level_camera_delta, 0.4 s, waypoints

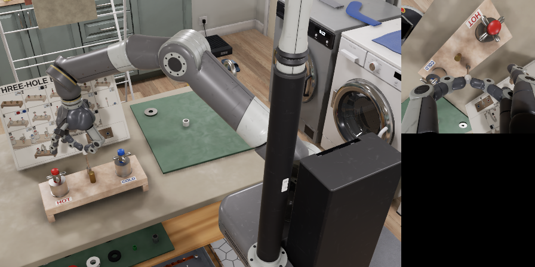R -387 891 1080, 1 100 1, -94 1 34, 8, tips 0 -17 159, 30 94 177, 0 14 160, -30 95 176. Base. Camera 1054, -1 61 79, 100 2 0

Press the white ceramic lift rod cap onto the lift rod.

R500513501500500500492t500512493i500501500m500482489r500500500 B500500500
